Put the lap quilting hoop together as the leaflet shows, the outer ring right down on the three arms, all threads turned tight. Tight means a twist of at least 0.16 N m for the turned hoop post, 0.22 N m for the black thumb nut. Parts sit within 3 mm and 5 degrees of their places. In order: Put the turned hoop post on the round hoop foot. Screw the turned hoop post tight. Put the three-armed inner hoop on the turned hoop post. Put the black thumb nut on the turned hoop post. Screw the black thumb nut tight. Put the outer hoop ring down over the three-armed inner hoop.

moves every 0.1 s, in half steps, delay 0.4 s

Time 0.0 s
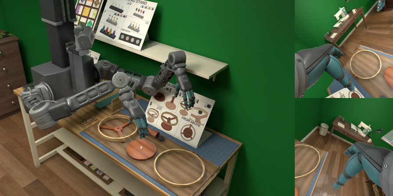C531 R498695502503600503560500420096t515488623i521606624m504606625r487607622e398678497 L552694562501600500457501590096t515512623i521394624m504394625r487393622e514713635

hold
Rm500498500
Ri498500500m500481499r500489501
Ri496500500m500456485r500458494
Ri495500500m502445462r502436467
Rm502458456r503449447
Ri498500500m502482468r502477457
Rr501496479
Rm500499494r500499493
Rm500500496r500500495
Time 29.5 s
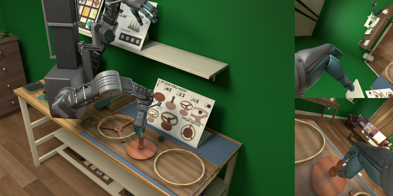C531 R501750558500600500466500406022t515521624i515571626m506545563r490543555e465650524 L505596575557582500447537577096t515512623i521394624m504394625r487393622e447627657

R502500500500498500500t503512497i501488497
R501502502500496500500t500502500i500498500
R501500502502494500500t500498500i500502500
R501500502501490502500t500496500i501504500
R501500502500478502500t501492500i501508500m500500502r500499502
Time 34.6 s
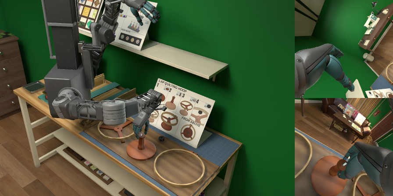C531 R501749558500600500430500428026t515518624i515575626m506544574r490540566e471679507 L505596575557582500447537577096t515512623i521394624m504394625r487393622e447627657

Rt501518496i503476494r500500497
Rt501519495m500500497
R502500500500512500500t501520495m500500497r500500497
R502500500500528500500m500500497r500500497e499498498
R502500500500556498500m500500497
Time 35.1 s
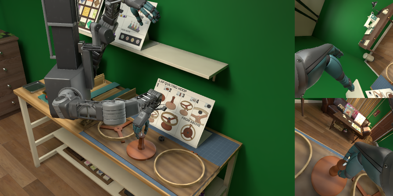C531 R501749558500600500430500429023t515521624i515573625m506544573r490540565e471679507 L505596575557582500447537577096t515512623i521394624m504394625r487393622e447627657

R500500502500588498500t503519495m500500497r500501497e489510479
R500502502502606500500
R500502500502612500500m500500497r500501497e469510453
R500502500502612499500
R500502500500612498500e447504439
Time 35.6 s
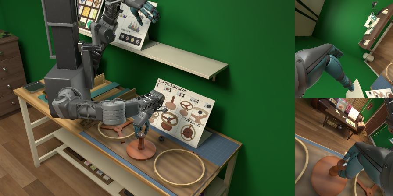C531 R501750558500600500417500445022t514521624i516572626m506544568r490540560e471679506 L505596575557582500447537577096t515512623i521394624m504394625r487393622e447627657

R500502500500612498500m500501498r500501499
R500502500500612498500e428506434
R500502500502612499500
R500502498502612499500e412504439
R500502498500610498500
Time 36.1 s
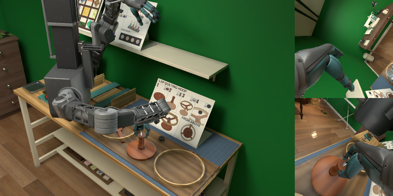C531 R501750558500600500408500540022t515521624i516572625m506544564r490542557e462682494 L505596575557582500447537577096t515512623i521394624m504394625r487393622e448627657

R500502498500606498500e420498459
R500502498500596498500
R500502498500584500500
R500502498500574500500e461508484
R500502498500572500500e470520486
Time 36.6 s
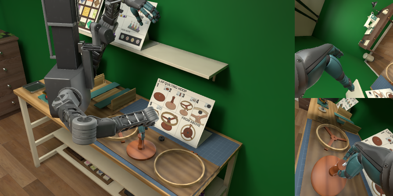C531 R501750558500600500486500599022t515521624i516571625m506545563r490542556e442683478 L505596575557582500447537577096t515512623i521394624m504394625r487393622e447627657

R500502500498572500500e481528487
R500502500498574500500e494528492
R500502500500576500500e507528498
R500502498500580498500
R500502498500586498500
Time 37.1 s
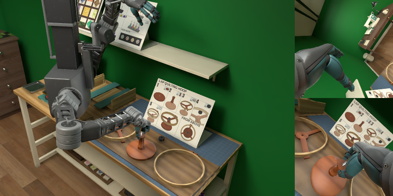C531 R501750558500600500558500582022t516521624i516571625m506545563r490542556e429684472 L505596575557582500447537577096t515512623i521394624m504394625r487393622e447627657

R500502500500594500500
R502502500500602500500
R502502500500606500500
R500502502498610500500
R500502502498612500500e606480587
